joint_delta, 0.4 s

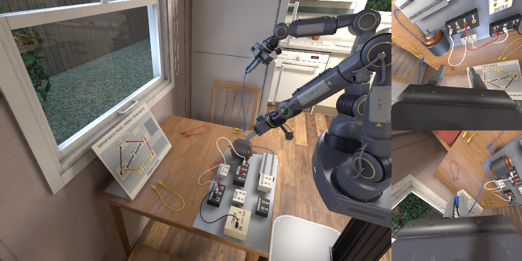R joints -26 13 -27 88 -11 48 -51, 556 -253 454, 53 7 -85, -68 63 -37, 10. L joints -49 30 -30 123 -12 3 6, 460 41 266, 51 -25 -82, 45 89 1, 60. Torso joints 574. Base. Camera 415 901 837, 28 -78 -56, -94 -35 2

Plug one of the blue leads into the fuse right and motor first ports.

R437512438352550683730490 L545600628347508555482500 B500500500
